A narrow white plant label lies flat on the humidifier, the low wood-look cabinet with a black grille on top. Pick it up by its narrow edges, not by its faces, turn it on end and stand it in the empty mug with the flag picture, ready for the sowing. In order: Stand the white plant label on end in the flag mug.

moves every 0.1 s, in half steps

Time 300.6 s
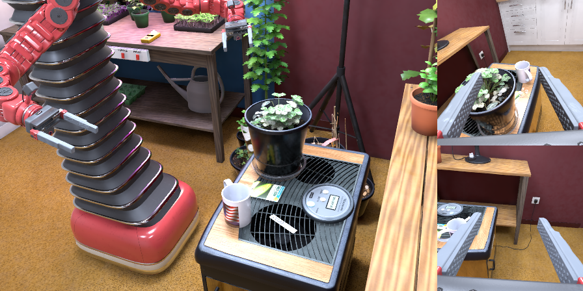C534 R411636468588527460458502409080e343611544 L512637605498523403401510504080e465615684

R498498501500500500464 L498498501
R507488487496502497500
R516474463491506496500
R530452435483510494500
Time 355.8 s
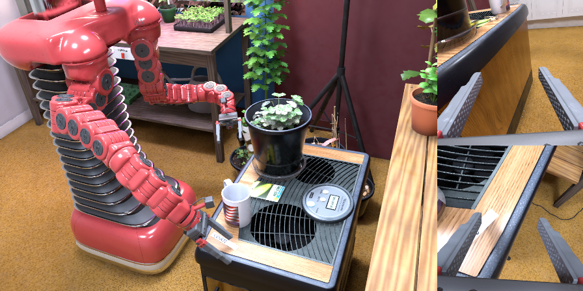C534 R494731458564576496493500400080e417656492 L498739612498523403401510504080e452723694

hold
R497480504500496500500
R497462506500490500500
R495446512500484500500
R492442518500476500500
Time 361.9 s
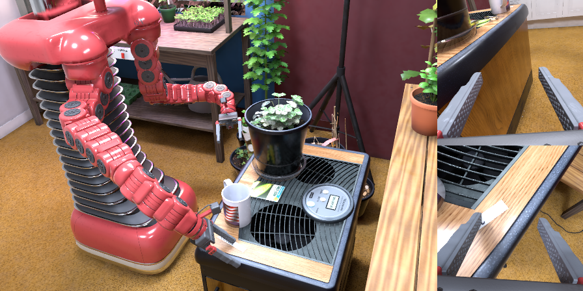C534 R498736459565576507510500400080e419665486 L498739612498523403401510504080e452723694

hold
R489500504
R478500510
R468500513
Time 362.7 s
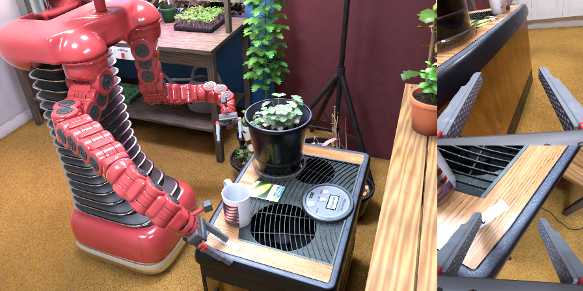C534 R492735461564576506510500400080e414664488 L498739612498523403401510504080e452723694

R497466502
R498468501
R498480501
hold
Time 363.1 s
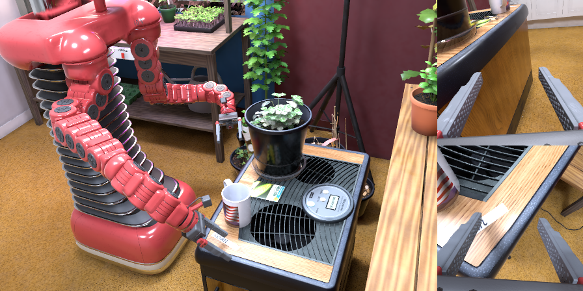C534 R492731461564576506510500400080e413662489 L498739612498523403401510504080e452723694

hold
hold
R498478501
R500458500
R503444501
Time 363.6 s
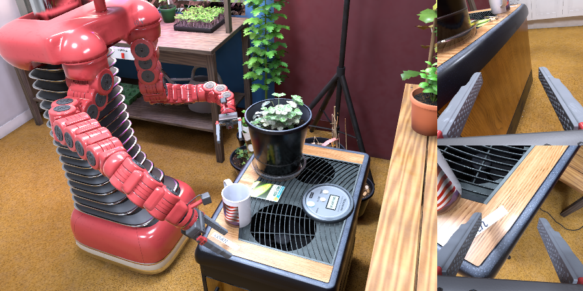C534 R492728461564576506510500400080e413660489 L498739612498523403401510504080e452723694

R503444501500498500500e499476498
R503460501e499486498
Re499494498
R500490500
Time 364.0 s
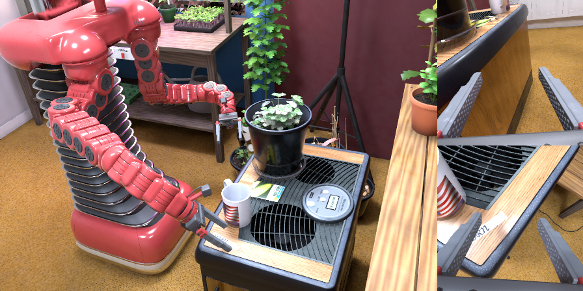C534 R493722461564576507510500401080e412657489 L498739612498523403401510504080e452723694

hold
hold
hold
R499514503
R499532503
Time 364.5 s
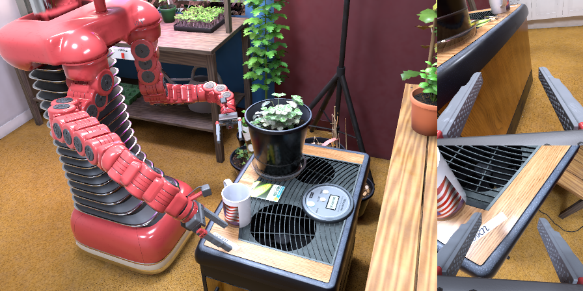C534 R493722461564576507510500401080e412657489 L498739612498523403401510504080e452723694

R499554503
R499562503e508540498
R499558503e509540495
R498546501499500503500e508532498
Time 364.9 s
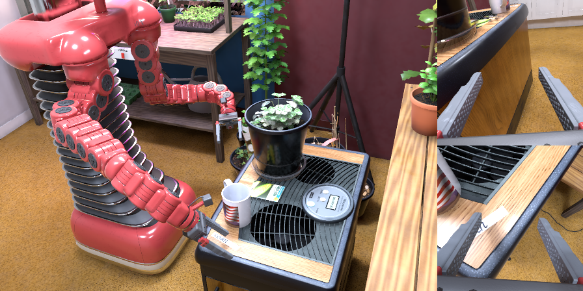C534 R493732462564576507511500401080e413663488 L498739612498523403401510504080e452723694

R498530501
R498520501
hold
hold
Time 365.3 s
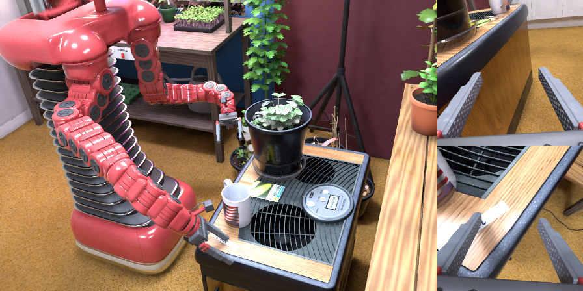C534 R493736462564577507511500401080e414665488 L498739612498523403401510504080e452723694

hold
R509502495
R521502488
R531500485
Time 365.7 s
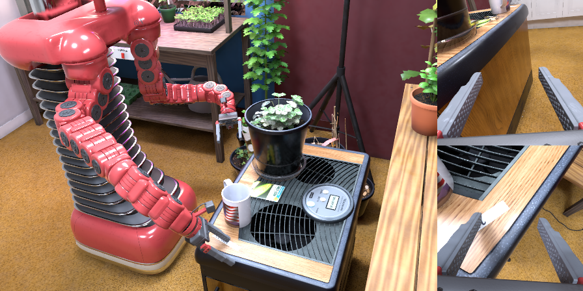C534 R494736461564577507511501401080e415666487 L498739612498523403401510504080e452723694

R533500486
R525498491
R516494496
R506480499
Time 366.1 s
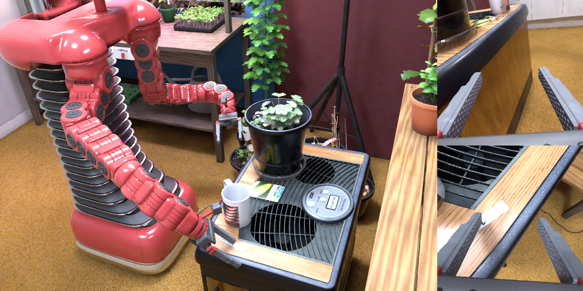C534 R498736459564577507511501401080e420666486 L498739612498523403401510504080e452723694

R503466501
R498466501
hold
hold
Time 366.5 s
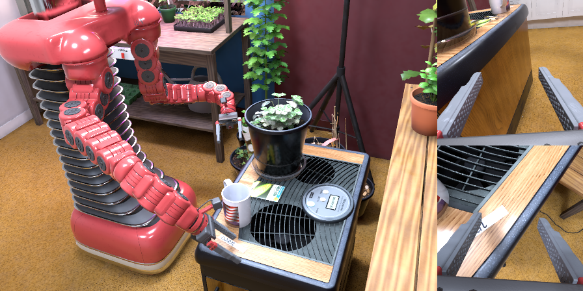C534 R498732459564577507510500401080e420663486 L498739612498523403401510504080e452723694

hold
hold
R498476501
R498458501
R498444501499500498500
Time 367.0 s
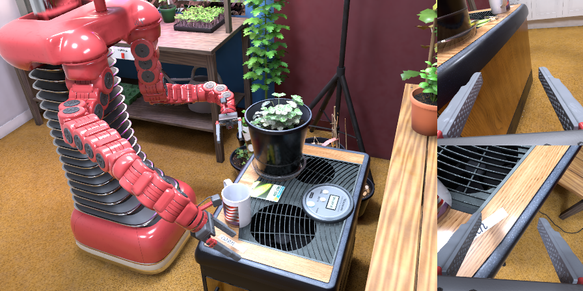C534 R498728459564577507510500401080e420661486 L498739612498523403401510504080e452723694

R497444502501500497500e489474501
R497460502e491484500
R498476501e493498499
Re497500499
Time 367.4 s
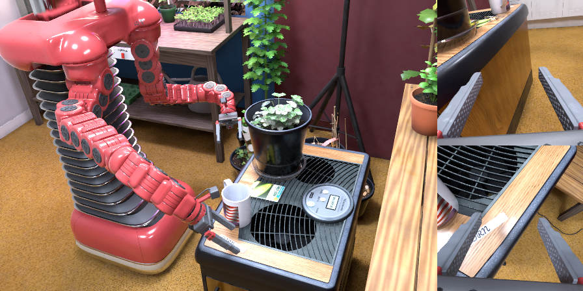C534 R498722459564576507510500401080e418657487 L498739612498523403401510504080e452723694

hold
hold
hold
R498514501
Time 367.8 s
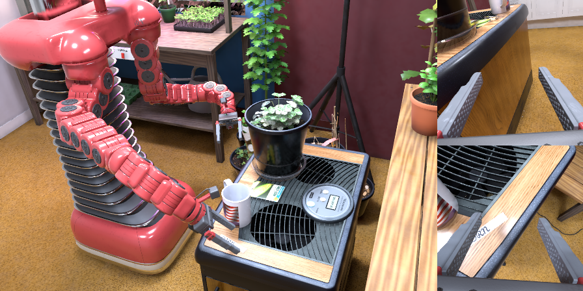C534 R498722459564576507510500401080e418657487 L498739612498523403401510504080e452723694

R497532499
R497554499
R498562501498500501500
R499558503
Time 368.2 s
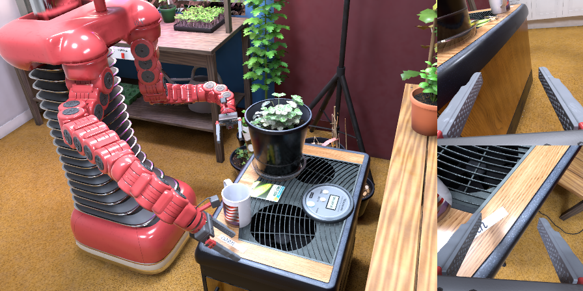C534 R498731459564576507511500401080e419662486 L498739612498523403401510504080e452723694

R497544502
R498528501
R498516501
R498508501
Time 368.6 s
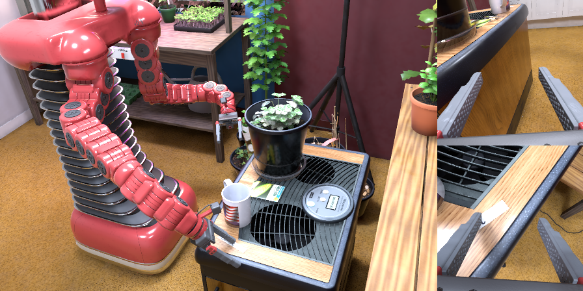C534 R498736459564576507511500401080e419666486 L498739612498523403401510504080e452723694

hold
R498502501
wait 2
R490502506
R476502511
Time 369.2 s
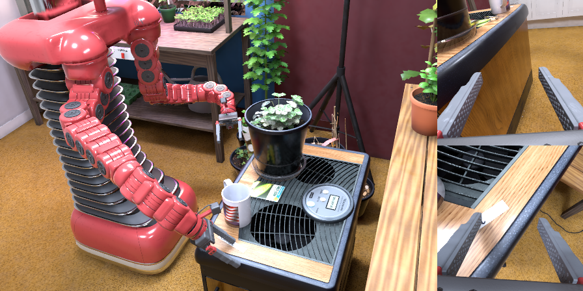C534 R498736459564576507510500401080e419666486 L498739612498523403401510504080e452723694

R468502516
R464502518e467502514 Le500500500
R473498513
R483494507
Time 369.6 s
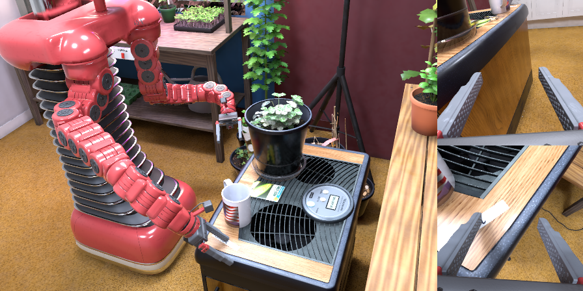C534 R493736461564576507510500401080e414665488 L498739612498523403401510504080e452723694

R492480502
R497466499
R498466501
hold
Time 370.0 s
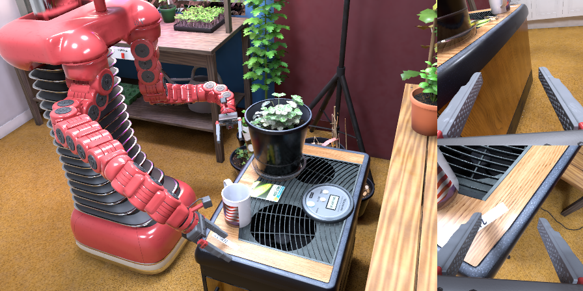C534 R492732461564577506510499401080e413663488 L498739612498523403401510504080e452723694

hold
hold
hold
R501478502
R501458502
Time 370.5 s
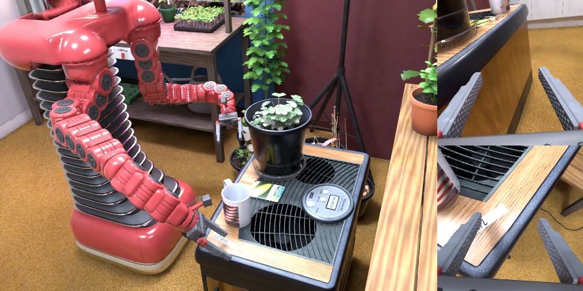C534 R492730461564577506510500401080e413662489 L498739612498523403401510504080e452723694

R503444501
R504444503502500499500
R504460503
hold
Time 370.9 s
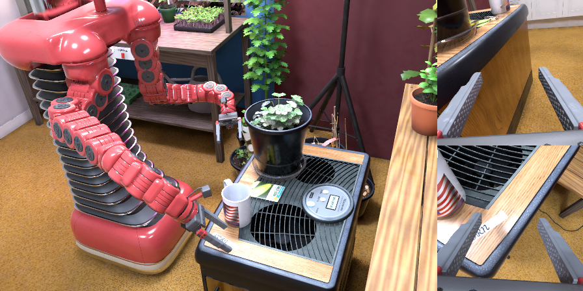C534 R493723461564577507510500401080e413657489 L498739612498523403401510504080e452723694

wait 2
R500496500
hold
R500506500
R500522500
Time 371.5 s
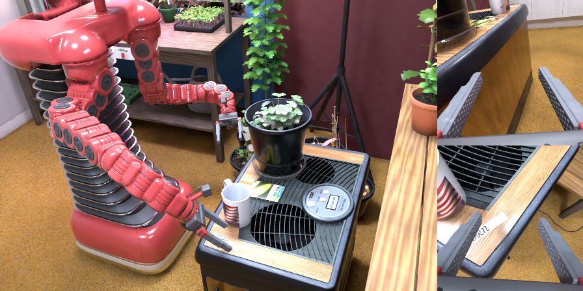C534 R493722461564576507510500401080e413656489 L498739612498523403401510504080e452723694

R498542501
R498556501498500501500e506538499
R498558501e510544497
R498552501
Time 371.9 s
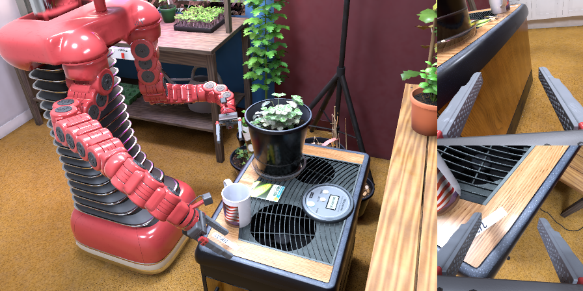C534 R493730461564576507510500401080e414662488 L498739612498523403401510504080e452723694

R499538503
R498524501
R497512499
hold
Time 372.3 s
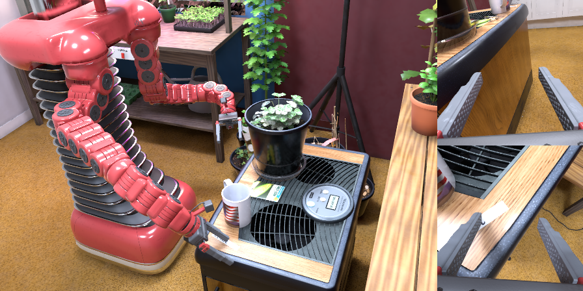C534 R493736461564577507510500401080e414665488 L498739612498523403401510504080e452723694

hold
R511500496
R522500490
R532500487
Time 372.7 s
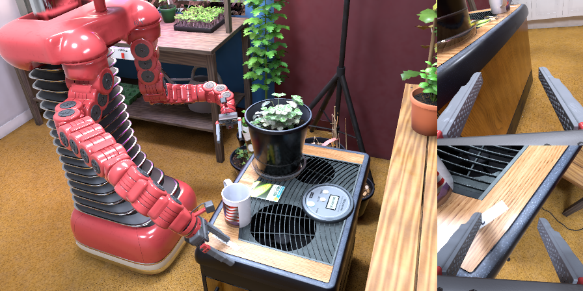C534 R494736460564577507510500401080e416666487 L498739612498523403401510504080e452723694

R533500486
R525498491
R513492495
R504478500
